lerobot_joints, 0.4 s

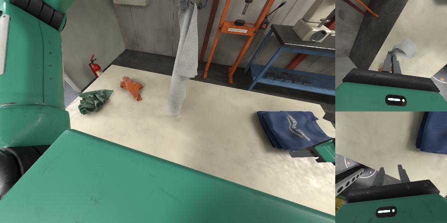R joints 72 96 -77 131 88 -75 1, 391 -432 1042, 13 11 -99, 56 -83 -1, 40. L joints 114 33 -72 102 86 -100 -1, 589 115 1405, 55 -9 -83, -79 -38 -48, 5. Torso joints 710. Base. Head 17 54. Camera 124 20 1491, 55 17 -82, 30 -95 0
{"right_j1.pos": 72.1, "right_j2.pos": 96.3, "right_j3.pos": -77.3, "right_j4.pos": 131.4, "right_j5.pos": 88.5, "right_j6.pos": -75.0, "right_j7.pos": 1.2, "right_grip.pos": 36, "left_j1.pos": 113.7, "left_j2.pos": 33.5, "left_j3.pos": -71.5, "left_j4.pos": 101.6, "left_j5.pos": 86.4, "left_j6.pos": -99.5, "left_j7.pos": -1.1, "left_grip.pos": 4, "t1.pos": 710.5, "forward.pos": 0.0, "left.pos": 0.0, "turn_left.pos": 0.0, "pan.pos": 17.3, "tilt.pos": 54.5}

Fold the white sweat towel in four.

{"right_j1.pos": 72.7, "right_j2.pos": 91.7, "right_j3.pos": -75.6, "right_j4.pos": 130.8, "right_j5.pos": 88.7, "right_j6.pos": -72.7, "right_j7.pos": 1.8, "right_grip.pos": 36, "left_j1.pos": 111.8, "left_j2.pos": 33.5, "left_j3.pos": -70.1, "left_j4.pos": 97.9, "left_j5.pos": 87.7, "left_j6.pos": -97.9, "left_j7.pos": 6.5, "left_grip.pos": 4, "t1.pos": 710.5, "forward.pos": 0.0, "left.pos": -0.1, "turn_left.pos": 0.0, "pan.pos": 17.3, "tilt.pos": 54.5}
